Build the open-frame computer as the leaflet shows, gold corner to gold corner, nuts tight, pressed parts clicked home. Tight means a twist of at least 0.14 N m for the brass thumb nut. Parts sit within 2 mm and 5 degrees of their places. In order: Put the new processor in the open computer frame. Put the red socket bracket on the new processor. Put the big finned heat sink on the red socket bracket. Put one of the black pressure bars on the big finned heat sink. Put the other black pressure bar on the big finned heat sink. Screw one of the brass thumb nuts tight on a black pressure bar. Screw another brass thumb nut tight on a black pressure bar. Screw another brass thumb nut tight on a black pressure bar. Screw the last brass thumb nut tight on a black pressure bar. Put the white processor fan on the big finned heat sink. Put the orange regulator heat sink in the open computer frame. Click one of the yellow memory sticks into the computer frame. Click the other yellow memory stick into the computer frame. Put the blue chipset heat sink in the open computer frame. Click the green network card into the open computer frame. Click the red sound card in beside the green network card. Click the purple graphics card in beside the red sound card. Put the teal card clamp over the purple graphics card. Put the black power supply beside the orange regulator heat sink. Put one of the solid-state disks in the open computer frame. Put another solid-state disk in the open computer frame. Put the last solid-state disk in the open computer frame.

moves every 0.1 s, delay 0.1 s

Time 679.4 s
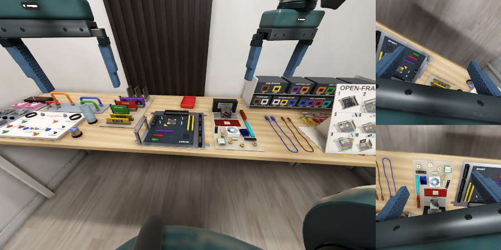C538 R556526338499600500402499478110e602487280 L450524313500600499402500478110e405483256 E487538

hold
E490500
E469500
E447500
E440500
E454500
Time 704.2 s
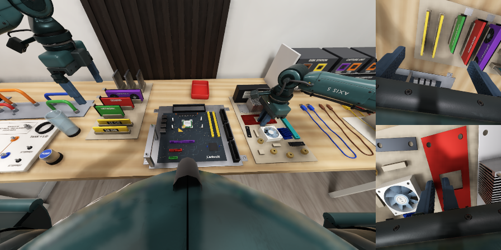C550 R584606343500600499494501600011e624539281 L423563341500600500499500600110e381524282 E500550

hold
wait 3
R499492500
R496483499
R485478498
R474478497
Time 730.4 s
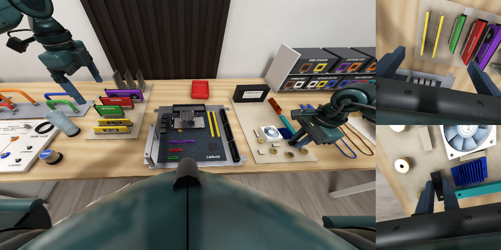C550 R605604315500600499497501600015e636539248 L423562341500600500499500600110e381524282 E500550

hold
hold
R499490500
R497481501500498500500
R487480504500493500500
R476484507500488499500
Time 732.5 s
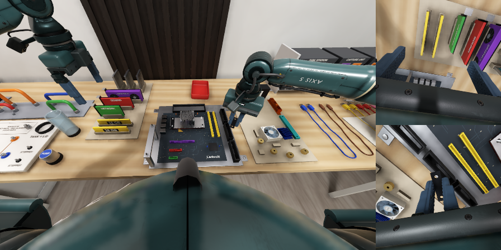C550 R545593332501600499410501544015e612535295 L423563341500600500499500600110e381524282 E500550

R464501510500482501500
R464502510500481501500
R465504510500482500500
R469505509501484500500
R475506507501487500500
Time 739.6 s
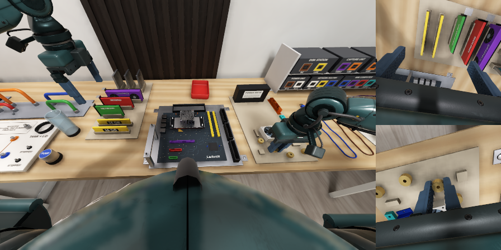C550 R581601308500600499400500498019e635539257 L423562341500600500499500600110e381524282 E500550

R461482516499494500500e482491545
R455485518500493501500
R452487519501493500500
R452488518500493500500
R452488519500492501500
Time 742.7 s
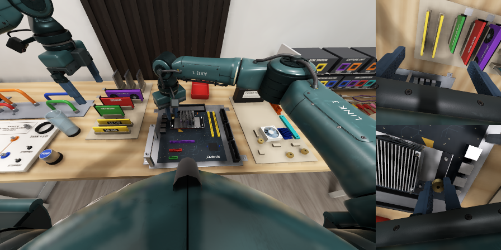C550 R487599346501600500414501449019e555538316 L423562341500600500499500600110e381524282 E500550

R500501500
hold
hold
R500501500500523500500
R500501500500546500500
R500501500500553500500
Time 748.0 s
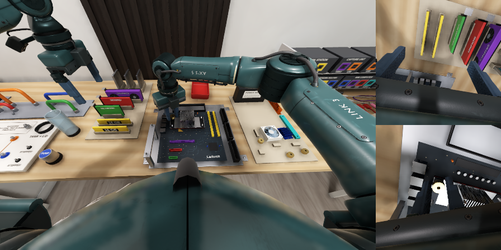C550 R487599346501600500580499560026e555536316 L423562341500600500499500600110e381524282 E500550

R500500500500447500500
R500500500500447500500
R500500500499447500500
R500500500499447500500
R500500500500447500500
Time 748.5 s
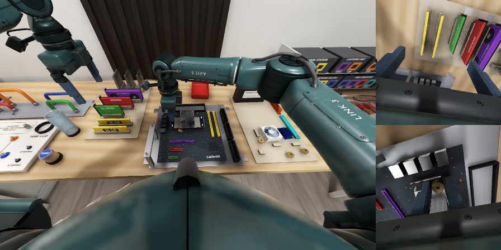C550 R487599346501600500492501600026e555537316 L423562341500600500499500600110e381524282 E500550

R500500500500447500500
R500500500500447500500
R500500500500447500500
R500500500500447500500
R500500500499447500500
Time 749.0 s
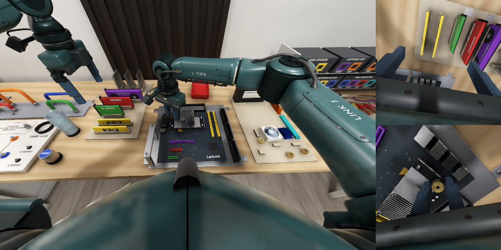C550 R487599346501600500411501545026e555538316 L423562341500600500499500600110e381524282 E500550

R500500500499447500500
R500500500500447500500
R500500500500447500500
R500500500500447500500
R500500500500451500500
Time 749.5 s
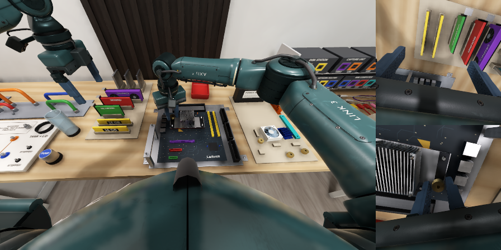C550 R487599346501600500414501449026e555538316 L423562341500600500499500600110e381524282 E500550

R500500500500469500500
R500500500500489500500
hold
R500500500500500500487
hold
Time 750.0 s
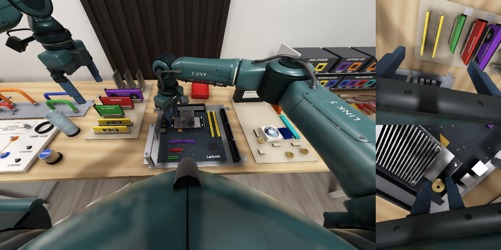C550 R487599346501600500440500420024e555538316 L423562341500600500499500600110e381524282 E500550

hold
hold
R500500500500504500500
R500500500500523500500
R500500500500543500500
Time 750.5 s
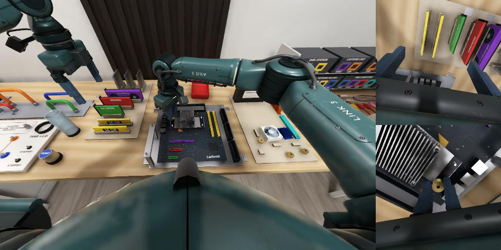C550 R487599346501600500434500425019e555538316 L423562341500600500499500600110e381524282 E500550

R500500500500551500500
R500500500500553500500
R500500500500553500500
R500500500500553500500
R500500500500553500500
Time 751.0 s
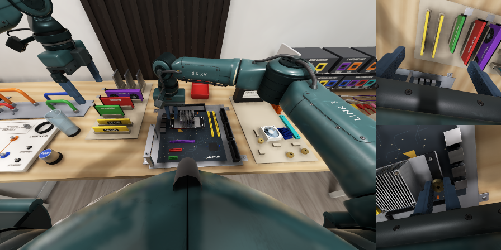C550 R487599346501600500401501512019e555538316 L423562341500600500499500600110e381524282 E500550

R500500500500554500500
R499500500500554500500
R499500500500553500500
R499500500500553500500
R499500500500553500500
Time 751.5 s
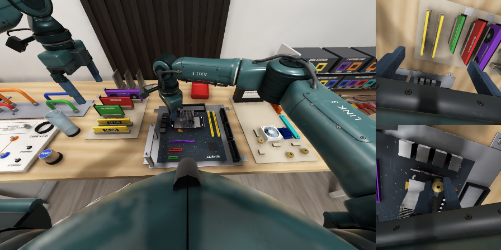C550 R487599346501600500459501591019e555538316 L423562341500600500499500600110e381524282 E500550

R499500500500553500500
R499500501500553500500
R499500501500554500500e499497500
R499500501500553500500
R499500501500553500500
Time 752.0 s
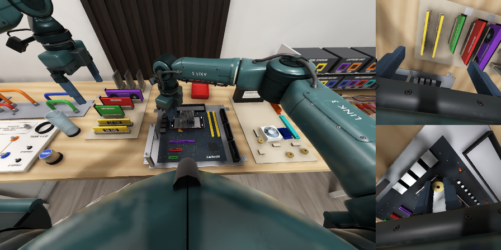C550 R487599346501600499556500583019e555538316 L423562341500600500499500600110e381524282 E500550

R499500501500553500500
R499500501501554500500
R499500501501554500500
R499500501500553500500
R500500502500553500500
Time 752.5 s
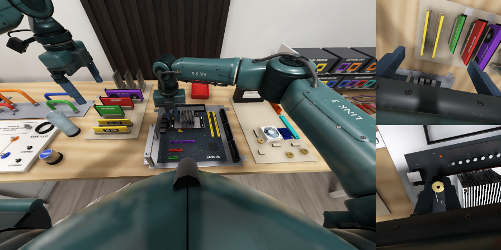C550 R487599346501600499600499497019e555537316 L423563341500600500499500600110e381524282 E500550

R500500502500554500500
R500500501500553500500
R500500501501553500500
R500500501500553499500e499495500 Le500501500
R500500501500554499500
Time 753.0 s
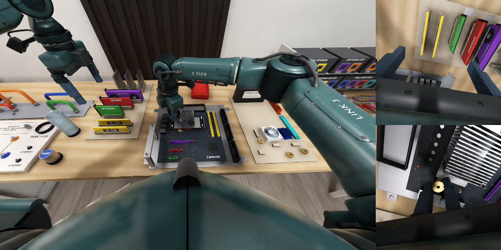C550 R487599346501600500550499413019e555537316 L423563341500600500499500600110e381524282 E500550

R500500501500550500500
R500500501500531500500
hold
hold
hold
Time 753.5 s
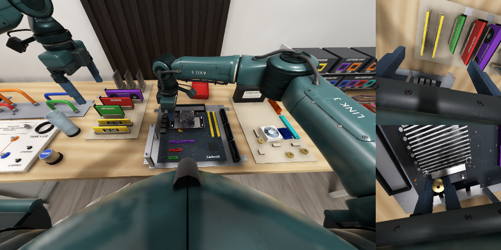C550 R487599346501600500494500400019e554535316 L423562341500600500499500600110e381524282 E500550

R501500500500500500510
R501500500500500500507
R500500500
hold
R500500500500487500500
R500500500500466500500
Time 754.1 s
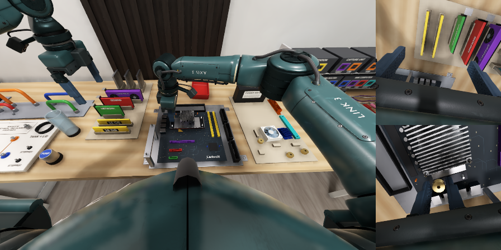C550 R487599346501600500494500400026e555535316 L423562341500600500499500600110e381524282 E500550

R500500500500452500500
R500500500500448500500
R500500500500447500500
R500500500500446500500
R500500500500447500500
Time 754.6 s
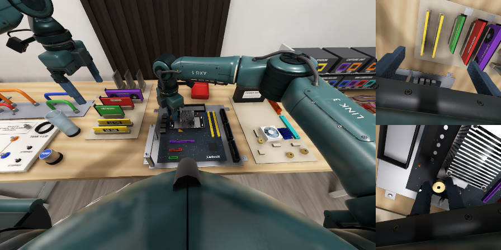C550 R487599346501600500570499429026e555536316 L423562341500600500499500600110e381524282 E500550

R500500500500447500500
R500500500500447500500
R500500500500447500500
R500500500500447500500
R500500500500447500500
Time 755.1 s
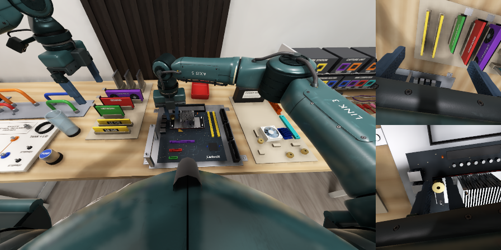C550 R487599346501600500597499523026e555537316 L423562341500600500499500600110e381524282 E500550

R500500500500447500500
R500500500500447500500
R500500500500446500500
R500500500499447500500
R500500500499447500500
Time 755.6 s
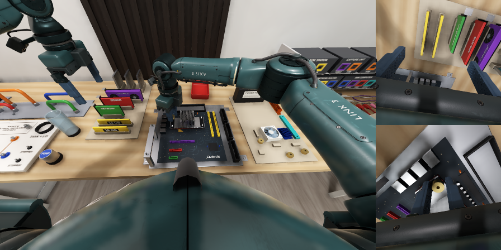C550 R487599346501600500532499595026e555537316 L423562341500600500499500600110e381524282 E500550

R499500500500447501500
R500500500500446501500
R500500500500446500500
R500500500500447500500
R500500500500447500500
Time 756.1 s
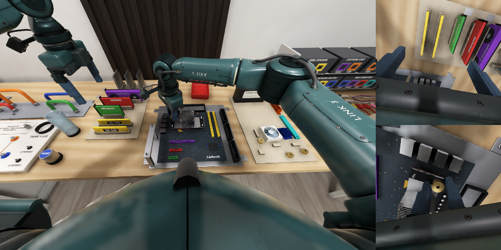C550 R487599346501600500436501577026e555538316 L423562341500600500499500600110e381524282 E500550

R500500500500447500500
R500500500500447500500
R500500500500447500500
R500500500500447500500
R500500500500447500500
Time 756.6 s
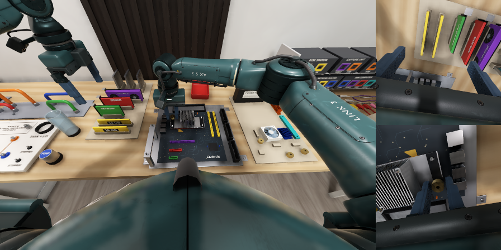C550 R487599346501600500401501487026e555538316 L423562341500600500499500600110e381524282 E500550

R500500500500447500500
R500500500500459500500
R500500500500480500500
hold
hold
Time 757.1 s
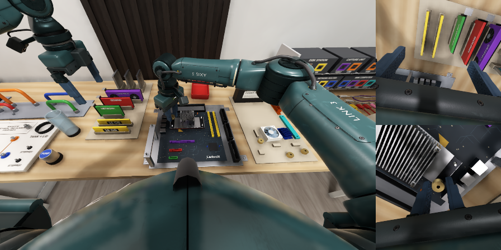C550 R487599346501600499439500421026e555539316 L423562341500600500499500600110e381524282 E500550

R500500500500501500487
hold
hold
hold
R500500500500512500500
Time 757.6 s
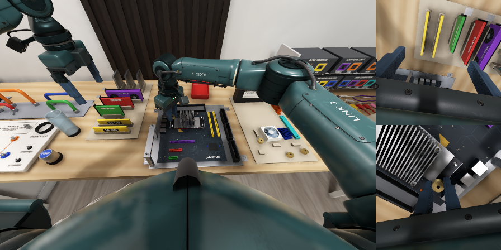C550 R487599346501600499439500421018e555539316 L423562341500600500499500600110e381524282 E500550

R500500500500534500500
R500500500500548500500
R500500500500552500500
R500500500500553500500
R500500500500553500500
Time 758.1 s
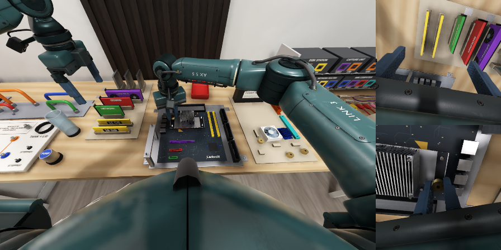C550 R487599346501600500404500473018e555539316 L423562341500600500499500600110e381524282 E500550

R500500500500553500500
R500500500500553500500
R499500500500554500500
R499500500500554500500
R499500500500553500500
